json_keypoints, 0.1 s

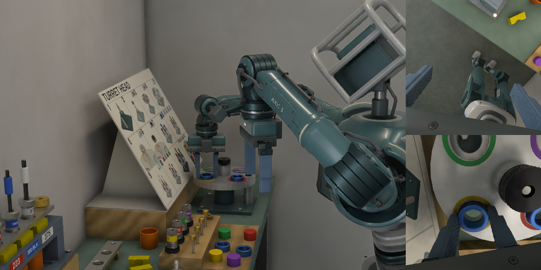R 500 -331 1097, 1 1 -100, -98 -18 -1, 39. L 279 320 1293, -1 0 -100, 34 -94 0, 110. Base. Camera 152 1551 1670, 18 -96 -23, -98 -18 -1
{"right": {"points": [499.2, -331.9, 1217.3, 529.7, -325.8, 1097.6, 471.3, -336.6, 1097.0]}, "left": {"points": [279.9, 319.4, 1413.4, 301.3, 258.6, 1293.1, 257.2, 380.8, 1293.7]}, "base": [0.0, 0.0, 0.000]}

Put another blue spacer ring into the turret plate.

{"right": {"points": [499.2, -332.1, 1217.4, 537.1, -324.6, 1097.8, 463.9, -338.1, 1097.0]}, "left": {"points": [280.2, 319.2, 1413.3, 301.6, 258.3, 1293.0, 257.5, 380.6, 1293.6]}}
